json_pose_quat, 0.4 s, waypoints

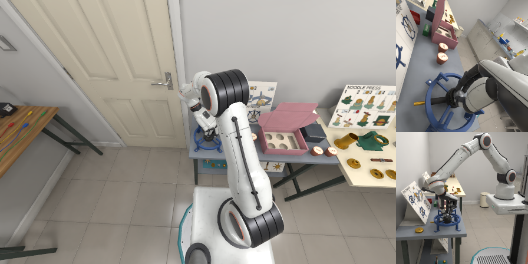R 540 113 99, -2 -3 -100, -56 -83 4, 17, tips 23 46 176, 34 82 178, 9 86 178, -14 59 81, -31 59 73. Base. Camera 15 161 829, 58 3 -81, 5 -100 0
{"arm": {"position": [0.540, 0.113, 0.099], "rotation": [0.020, 0.956, -0.293, -0.007], "gripper": 0.017, "thumb": [0.023, 0.046, 0.176], "index": [0.034, 0.082, 0.178], "middle": [0.009, 0.086, 0.178], "ring": [-0.014, 0.059, 0.081], "little": [-0.031, 0.059, 0.073]}, "base": [0.000, 0.000, 0.000]}

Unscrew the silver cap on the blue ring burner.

{"arm": {"position": [0.540, 0.114, 0.099], "rotation": [0.025, 0.990, 0.136, 0.004], "gripper": 0.002, "thumb": [0.022, 0.066, 0.170], "index": [0.032, 0.071, 0.174], "middle": [0.008, 0.076, 0.174], "ring": [-0.014, 0.061, 0.079], "little": [-0.031, 0.060, 0.072]}}
